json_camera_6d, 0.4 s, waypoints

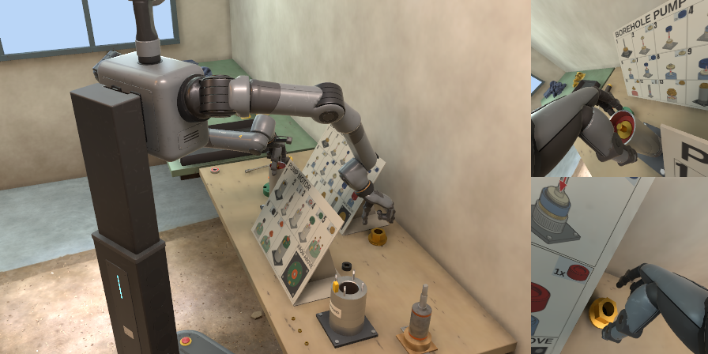R 386 150 1790, 2 88 47, 100 0 -4, 50, tips 17 1 124, 28 91 125, 6 44 75, -13 40 66. L 44 -41 1913, 3 88 47, -29 46 -84, 75, tips 17 -1 123, 28 -92 125, 6 -92 125, -13 -40 66. Base. Camera 1857, -2 -88 -48
{"right": {"position": [0.386, 0.150, 1.790], "rotation": [0.032, -0.469, 0.883, 0.999, 0.000, -0.036], "gripper": 0.050, "thumb": [0.017, 0.001, 0.124], "index": [0.028, 0.091, 0.125], "middle": [0.006, 0.044, 0.075], "ring": [-0.013, 0.040, 0.066]}, "left": {"position": [0.044, -0.041, 1.913], "rotation": [0.958, 0.111, -0.264, -0.286, 0.458, -0.842], "gripper": 0.075, "thumb": [0.017, -0.001, 0.123], "index": [0.028, -0.092, 0.125], "middle": [0.006, -0.092, 0.125], "ring": [-0.013, -0.040, 0.066]}, "base": [0.000, 0.000, 0.000]}

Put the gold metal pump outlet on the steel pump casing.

{"right": {"position": [0.386, 0.150, 1.790], "rotation": [0.032, -0.469, 0.883, 0.999, 0.000, -0.036], "gripper": 0.049, "thumb": [0.017, 0.001, 0.124], "index": [0.028, 0.091, 0.125], "middle": [0.006, 0.044, 0.075], "ring": [-0.013, 0.040, 0.066]}, "left": {"position": [0.044, -0.041, 1.913], "rotation": [0.954, 0.120, -0.276, -0.300, 0.457, -0.837], "gripper": 0.066, "thumb": [0.017, -0.009, 0.124], "index": [0.027, -0.089, 0.125], "middle": [0.006, -0.088, 0.125], "ring": [-0.013, -0.040, 0.066]}, "base": [0.000, 0.000, 0.000]}
